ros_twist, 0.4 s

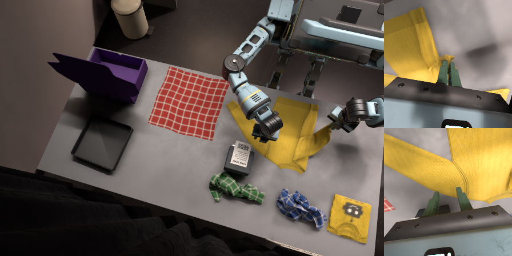R 609 -165 869, 0 0 -100, -2 100 0, 40. L 483 129 931, 0 0 -100, 46 89 0, 5. Base. Camera 1022 -335 2142, -28 -12 -95, -29 96 -4

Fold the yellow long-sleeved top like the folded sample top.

right_twist: {linear: {x: 0.000, y: 0.000, z: 0.000}, angular: {x: 0.00, y: 0.00, z: 0.00}}
right_gripper: {position: 0.040}
left_twist: {linear: {x: -0.057, y: -0.084, z: -0.029}, angular: {x: -0.01, y: 0.00, z: -0.64}}
left_gripper: {position: 0.006}
cmd_vel: {linear: {x: 0.000, y: 0.000}, angular: {z: 0.000}}
